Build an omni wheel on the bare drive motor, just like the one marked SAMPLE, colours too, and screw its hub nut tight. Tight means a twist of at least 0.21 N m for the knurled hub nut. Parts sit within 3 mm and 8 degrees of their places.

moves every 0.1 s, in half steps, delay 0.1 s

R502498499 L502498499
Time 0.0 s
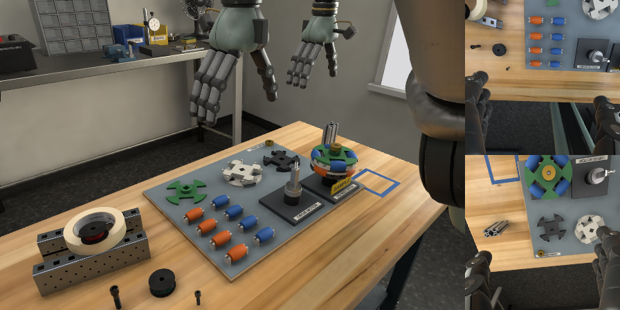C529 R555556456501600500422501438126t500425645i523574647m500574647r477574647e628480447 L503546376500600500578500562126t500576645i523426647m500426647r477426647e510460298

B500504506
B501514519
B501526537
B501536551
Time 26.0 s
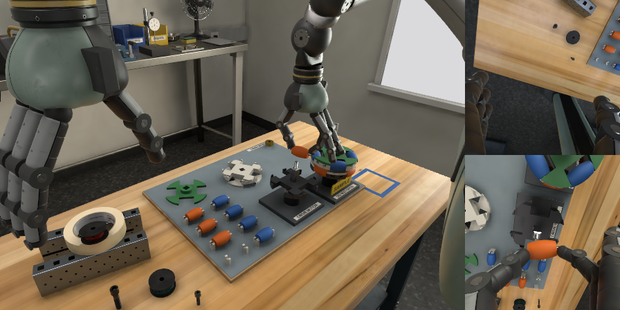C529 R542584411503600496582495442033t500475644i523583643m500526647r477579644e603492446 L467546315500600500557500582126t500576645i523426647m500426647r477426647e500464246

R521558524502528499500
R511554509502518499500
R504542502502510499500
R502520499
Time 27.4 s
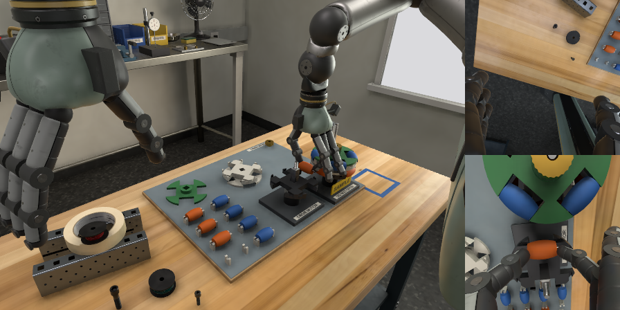C529 R547599417504600496565495424033t500475644i523583643m500526647r477579645e607502450 L467546315500600500557500582126t500576645i523426647m500426647r477426647e500463246

R502500499
R503504500
R503508500
R503508500
R502508499
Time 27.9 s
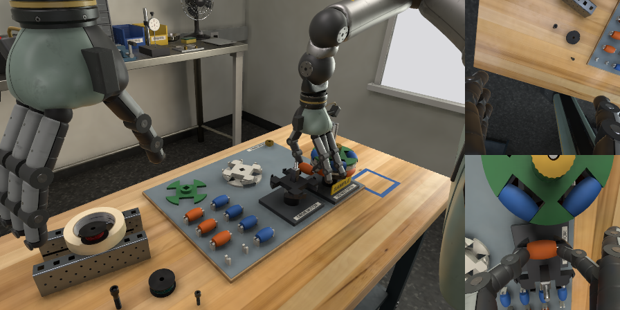C529 R547600418504600496565495424033t500475644i523583643m500526647r477578645e607502451 L467546315500600500557500582126t500576645i523426647m500426647r477426647e500463246

R502508499
R502508499
R502508499
R502506499
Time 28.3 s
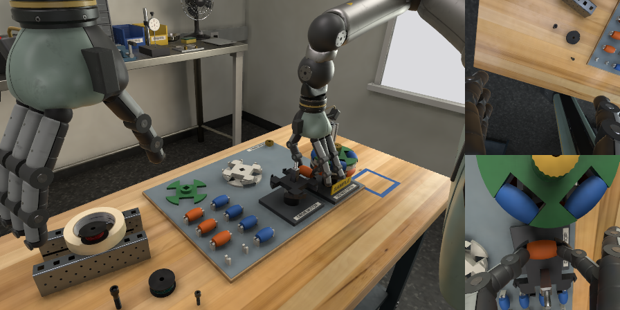C529 R548603418504600496565494424033t500475644i523583643m500526647r477578645e606503451 L467546315500600500557500582126t500576645i523426647m500426647r477426647e500463246

R502506499
R502504499
R502502499
hold
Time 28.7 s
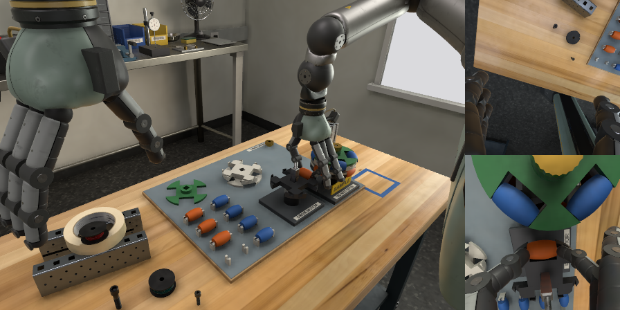C529 R548604418504600496565495424033t500475644i523583643m500526647r477578645e606504451 L467546315500600500557500582126t500576645i523426647m500426647r477426647e500463246

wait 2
Rt500512497i500503498m500477492
Rt500501500i500501500m500499500
Rt500499500m500501500
R502496499
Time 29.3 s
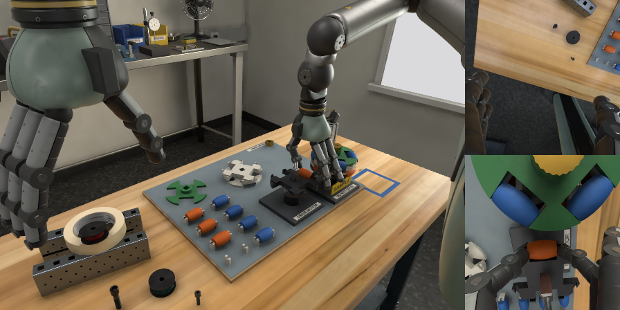C529 R548604418504600496565495424034t500474644i523583644m500526647r477578645e606504451 L467546315500600500557500582126t500576645i523426647m500426647r477426647e500463246

R502480499t500499500m500501500
R499464496500502500500t500498500i500502499m500502500r500503499
R479466478501516502500t500493500i500510493m500505499r500514492e480476488
R455476460501532502500t500491500i500513491m500507499r500517490e446478483
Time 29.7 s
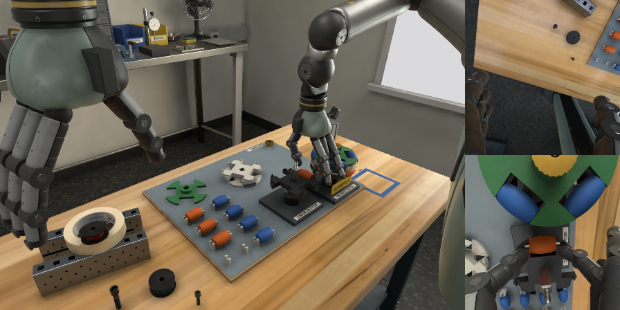C529 R547600418503600496565495424037t500473644i523585643m500528647r477579645e607503451 L467546315500600500557500582126t500576645i523426647m500426647r477426647e500463246

R435486445500548500500t500492501i500508494r500516489e421484478
R424496436500560500500i500511491r500512491e408490473
R423504432501568502500i500508493r500508494e405498468
R427506436501570502500r500505496
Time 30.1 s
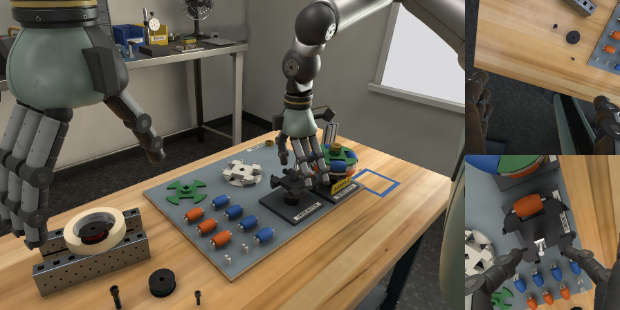C529 R534597407502600496535496407051t500465645i523596635m500534646r477597633e592499446 L467546315500600500557500582126t500576645i523426647m500426647r477426647e500463246

R431508438501570502500t500499500i500503497
R434510441501570502500
R432514442500570500500i500501499
R431516441500570500500e419520448
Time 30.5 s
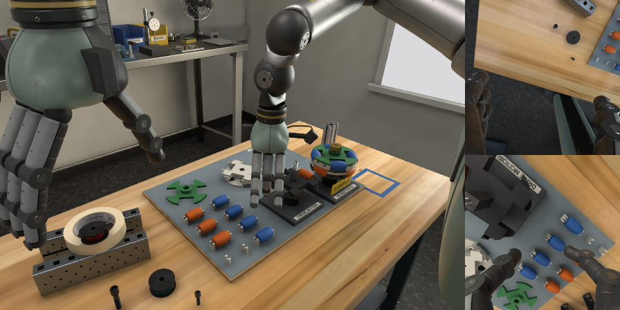C529 R518600394500600498484498401053t500464645i523602630m500534646r477602630e572501438 L467546315500600500557500582126t500576645i523426647m500426647r477426647e500463246

R431520441502566499500e422518443
R431526441503562500500
R441532450501552502500
R456534461500538500500
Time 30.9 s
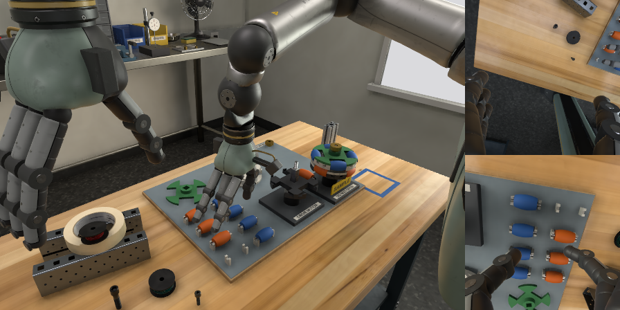C529 R502605381500600500438500422053t500464645i523602629m500534646r477602630e554506426 L467546315500600500557500582126t500576645i523426647m500426647r477426647e500464246

R476536478500522500500
R494534492500512503500
R500522500
R503506500
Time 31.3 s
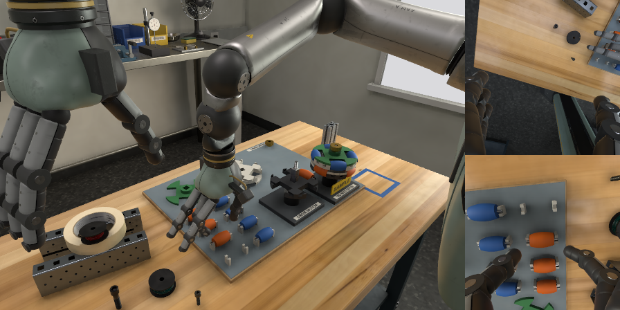C529 R495612375500600500423500436053t500464645i523602629m500535646r477602630e547513420 L467546315500600500557500582126t500576645i523426647m500426647r477426647e500464246

hold
hold
hold
hold
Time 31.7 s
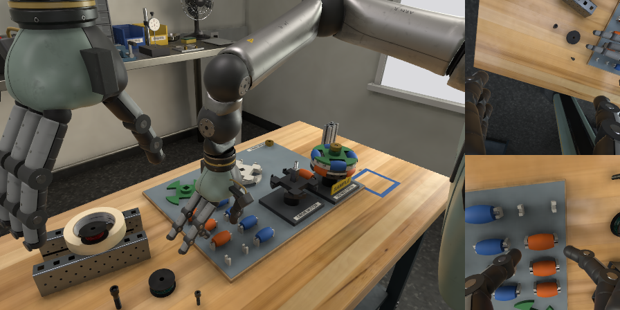C529 R495613375499600500423499436053t500464645i523602629m500535646r477602630e547514420 L467546315500600500557500582126t500576645i523426647m500426647r477426647e500464246

R504498502
R505498503
hold
hold
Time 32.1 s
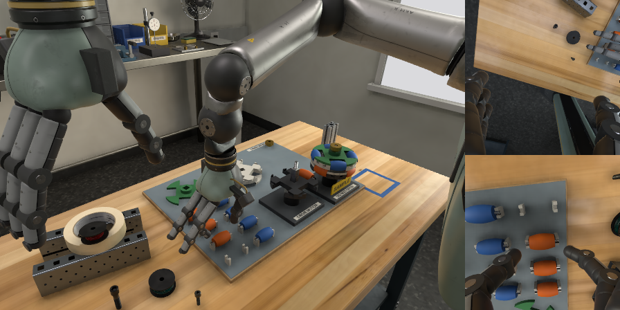C529 R495613375499600500423499436053t500464645i523602629m500535646r477602630e547513421 L467546315500600500557500582126t500576645i523426647m500426647r477426647e500464246

hold
R502512499498498501500t500504500m500497500
R502526499497494503500t500505500m500495500
R504526502t500505500
R504520502t500505500m500495500
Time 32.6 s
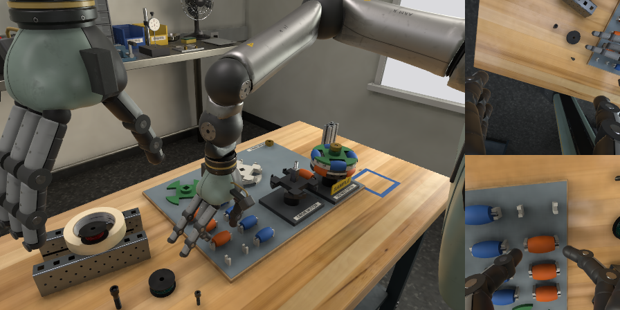C529 R495616375499600499424498435049t500466645i523602629m500532646r477602630e547515421 L467546315500600500557500582126t500576645i523426647m500426647r477426647e500464246

R503510500t500505500m500495500
Rt500506500m500495500
Rt500501500m500495500
Rt500501500m500499500
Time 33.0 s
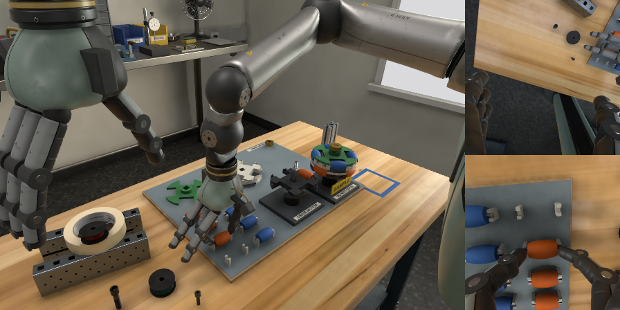C529 R495619375498600498425498434039t500471645i523602629m500527646r477602630e547517422 L467546315500600500557500582126t500576645i523426647m500426647r477426647e500464246

Rt500511497i500498502m500485496r500499501
Rt500521493i500496504m500471489r500496503
Rt500527489i500494505m500462481r500493506
Ri500494505r500494505
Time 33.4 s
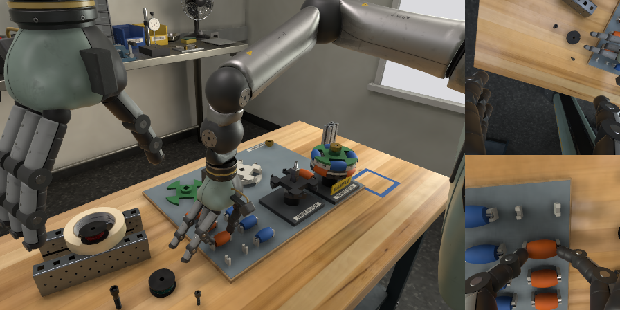C529 R495619375498600498425498434035t500474645i523601631m500526647r477600631e547517422 L467546315500600500557500582126t500576645i523426647m500426647r477426647e500464246

Rt500526490i500494505m500460480r500494505
Rt500525490i500493505r500493505
Ri500493505
hold
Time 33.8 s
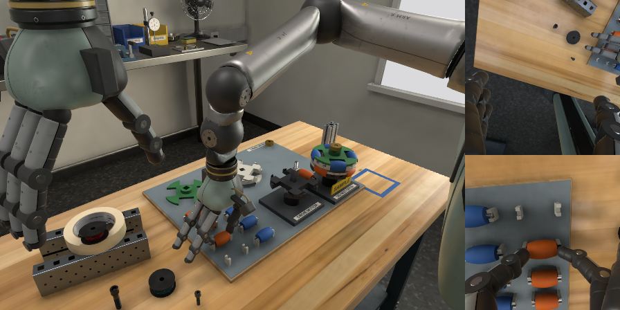C529 R495619375498600498425498434034t500475644i523594637m500526647r477593637e547517422 L467546315500600500557500582126t500576645i523426647m500426647r477426647e500464246

R503498500i500494504r500497502
R503486500r500496502
R504470502
R512452511e516466510
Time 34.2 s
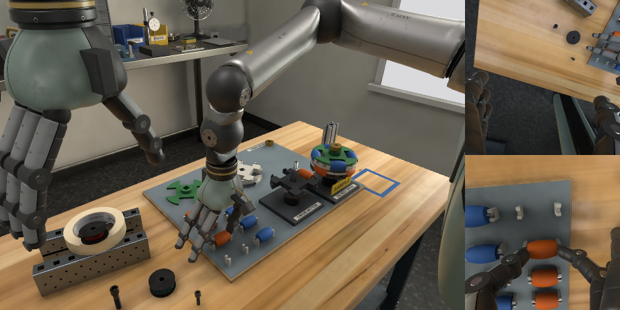C529 R495618375498600498425498434034t500475644i523586642m500526647r477588641e547517422 L467546315500600500557500582126t500576645i523426647m500426647r477426647e500464246

R522440526r500496502
R539438546498500501500
R553442565r500495502
R563452577
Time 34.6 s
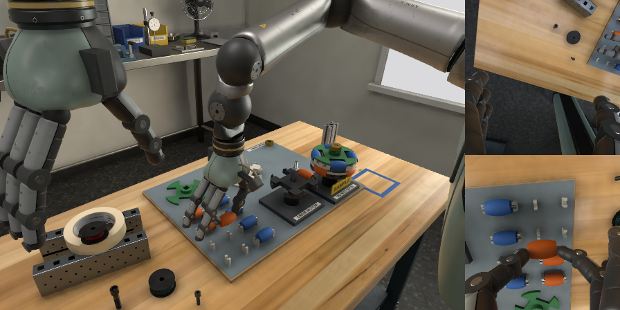C529 R500607380498600498425497434033t500475644i523585642m500526647r477583643e554509427 L467546315500600500557500582126t500576645i523426647m500426647r477426647e500464246

R568460579m500459479r500496502e584462552
R566468580498500501500e589456542
R568474579e595472543
R568480579e590492541
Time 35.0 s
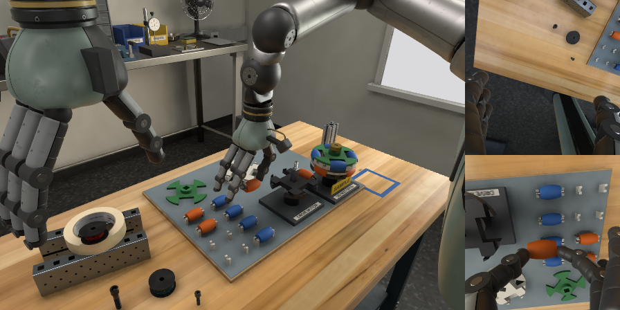C529 R514598398497600497425496434033t500475644i523585642m500526647r477579645e574501439 L467546315500600500557500582126t500576645i523426647m500426647r477426647e500463246

R562486576500502500500e585504538
R554496567e573508530
R544504555500500500500e557510520
R529516533
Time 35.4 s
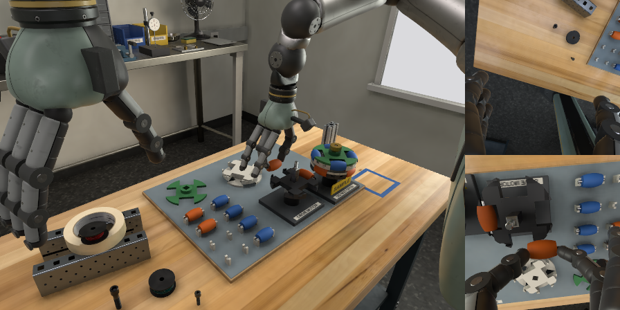C529 R527595414496600497424495435033t500475644i523585642m500526647r477578645e593501448 L467546315500600500557500582126t500576645i523426647m500426647r477426647e500464246

R515524514
R507518505
hold
hold
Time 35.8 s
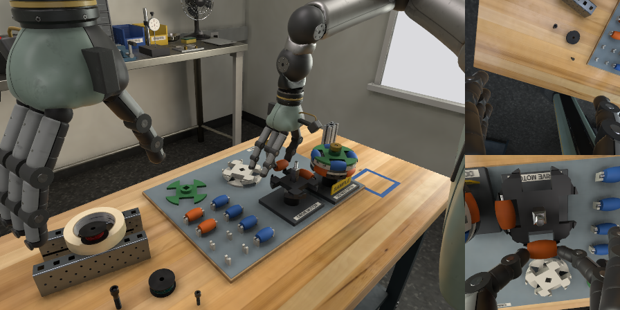C529 R531599419496600496424495435033t500475644i523585642m500526647r477578645e598504450 L467546315500600500557500582126t500576645i523426647m500426647r477426647e500464246

hold
hold
R500498497
R499498496
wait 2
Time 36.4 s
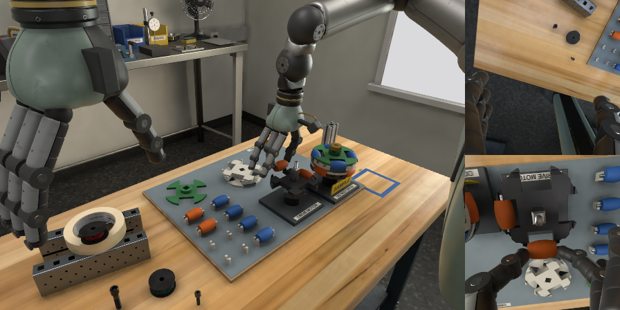C529 R531599419496600497424495435033t500475644i523585642m500526647r477578645e598503450 L467546315500600500557500582126t500576645i523426647m500426647r477426647e500464246

hold
R503502500
R503506500
R503508500
R503508500
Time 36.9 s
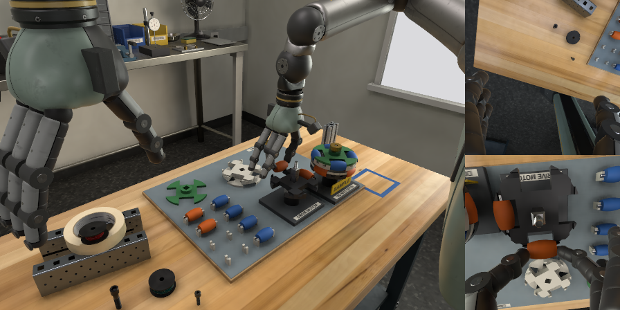C529 R531600419496600497424495435033t500475644i523585642m500526647r477578645e598504450 L467546315500600500557500582126t500576645i523426647m500426647r477426647e500464246

R503508500
R503508500
R502508499
R502508499
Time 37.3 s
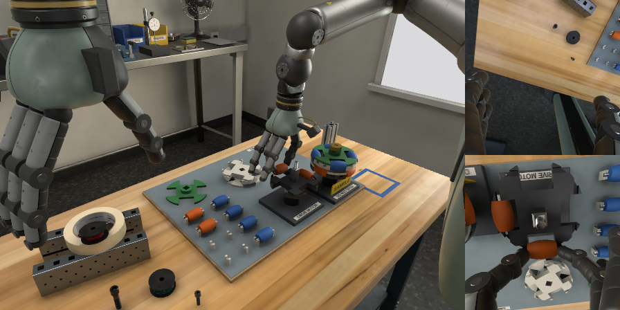C529 R531602419496600497424495435033t500475644i523585642m500526647r477578645e598505450 L467546315500600500557500582126t500576645i523426647m500426647r477426647e500464246

R502508499
R502508499
hold
R503502500t500524491m500459478
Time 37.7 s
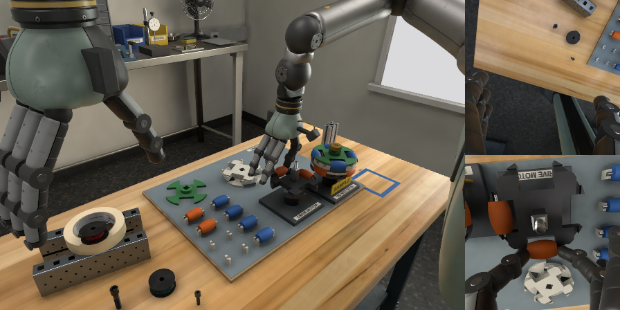C529 R531604419496600497424495435033t500475644i523585642m500526647r477578645e597506450 L467546315500600500557500582126t500576645i523426647m500426647r477426647e500464246

hold
hold
R503498497
Rt500512497m500477492
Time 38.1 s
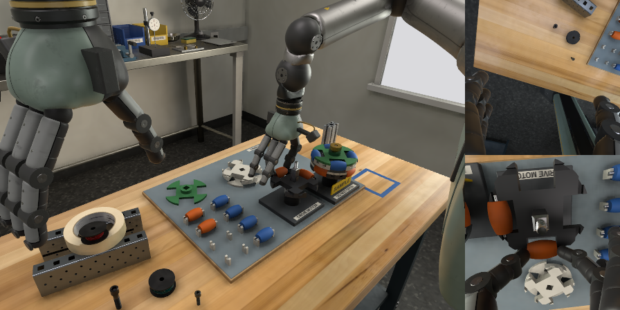C529 R531604419496600497424495435033t500475644i523585642m500526647r477578645e597506450 L467546315500600500557500582126t500576645i523426647m500426647r477426647e500464246

R502498499t500501500m500500501
Rt500499500m500501500
hold
R502488499t500498500m500501499
